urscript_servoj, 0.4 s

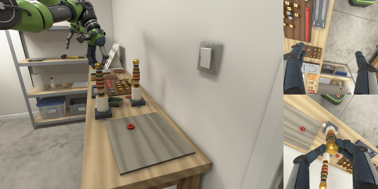R joints -46 52 49 -40 -108 -86, 582 200 248, 0 1 -100, -52 85 1, 22, tips 0 -19 144, 12 20 146, -12 20 146. L joints 43 76 10 -29 -115 -48, 534 708 297, 0 0 -100, -100 0 0, 126, tips 0 75 145, 12 -74 147, -12 -74 147. Torso joints 780. Base. Camera 475 -524 383, 37 85 -36, 92 -40 0
servoj([-0.8007, 0.9113, 0.8637, -0.7031, -1.8831, -1.5010]) # right
rq_move(210) # right
set_thumb([0.000, -0.019, 0.144]) # right
set_index([0.012, 0.020, 0.146]) # right
set_middle([-0.012, 0.020, 0.146]) # right
servoj([0.7484, 1.3198, 0.1819, -0.5020, -2.0011, -0.8429]) # left
rq_move(0) # left
set_thumb([0.000, 0.075, 0.145]) # left
set_index([0.012, -0.074, 0.147]) # left
set_middle([-0.012, -0.074, 0.147]) # left
set_torso([0.780])
set_base([0.000, 0.000, 0.0000])

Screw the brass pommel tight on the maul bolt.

servoj([-0.7948, 0.9758, 0.7391, -0.6780, -1.9643, -1.3033]) # right
rq_move(240) # right
set_thumb([0.000, 0.007, 0.131]) # right
set_index([0.012, -0.003, 0.137]) # right
set_middle([-0.012, -0.003, 0.137]) # right
servoj([0.7487, 1.3208, 0.1804, -0.5017, -2.0008, -0.8430]) # left
